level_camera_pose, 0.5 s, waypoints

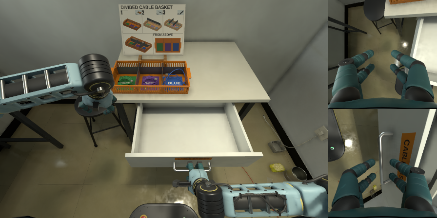R 120 630 159, 0 85 53, 1 -53 85, 29, tips 18 -22 131, 19 23 131, -19 23 131, -19 -23 131. L -237 402 329, -38 88 29, 93 36 11, 36, tips 19 26 131, 19 -26 131, -19 -26 131, -19 26 131. Base. Head 0 52. Camera 1324, 0 79 62, 100 0 0
R530657290500585553501447585029t500500500i500500500m500500500r500500500 L441601332462588529593536511036t500500500i500500500m500500500r500500500 B500500500 E500500

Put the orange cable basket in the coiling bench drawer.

R519635301511587548544453576030
